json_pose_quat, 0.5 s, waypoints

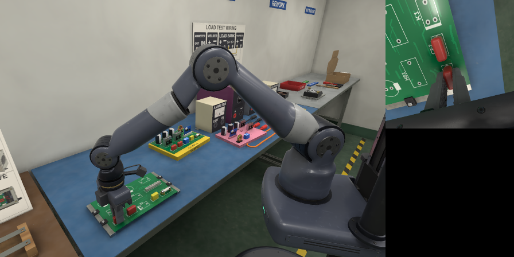R 602 188 32, 1 0 -100, -85 53 -1, 12. Base. Camera 285 620 540, 19 -89 -41, -98 -21 1
{"arm": {"position": [0.602, 0.188, 0.032], "rotation": [0.002, -0.486, 0.874, -0.003], "gripper": 0.012}, "base": [0.000, 0.000, 0.000]}

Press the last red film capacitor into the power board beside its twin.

{"arm": {"position": [0.602, 0.187, 0.034], "rotation": [0.003, -0.486, 0.874, 0.001], "gripper": 0.030}}
